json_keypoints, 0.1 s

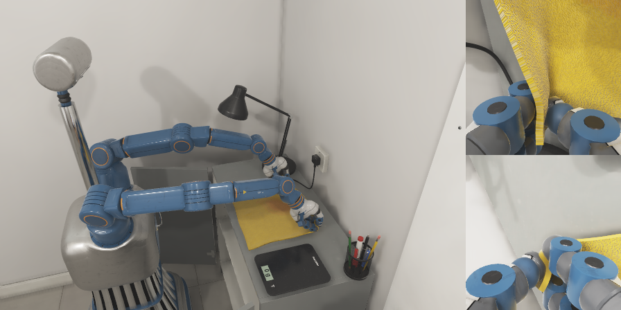R 775 -286 849, 58 -20 -79, -67 43 -60, 0, tips 0 -8 116, 16 8 120, -18 7 119. L 764 4 855, 54 -15 -83, -82 11 -56, 0, tips 0 8 116, 18 -7 119, -18 -9 120. Camera 273 -1136 1760, 19 82 -53, 97 -24 -4
{"right": {"points": [706.1, -261.8, 943.7, 782.2, -290.3, 854.8, 768.7, -281.7, 842.8], "thumb": [0.0, -8.4, 116.3], "index": [16.0, 8.3, 119.6], "middle": [-18.3, 7.0, 119.1]}, "left": {"points": [699.0, 21.4, 954.1, 755.6, 4.9, 849.1, 772.1, 2.8, 860.2], "thumb": [0.0, 7.6, 116.0], "index": [17.8, -7.5, 119.3], "middle": [-17.5, -8.9, 120.0]}}

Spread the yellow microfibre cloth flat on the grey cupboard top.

{"right": {"points": [706.2, -263.5, 945.6, 782.4, -292.3, 856.9, 769.0, -283.5, 844.9], "thumb": [0.0, 2.2, 109.0], "index": [14.7, 0.3, 115.7], "middle": [-15.4, 0.3, 115.8]}, "left": {"points": [698.8, 23.2, 953.0, 755.1, 6.4, 847.9, 771.6, 4.2, 858.9], "thumb": [0.0, -2.5, 109.1], "index": [15.5, -1.1, 115.6], "middle": [-14.8, -0.5, 115.2]}}
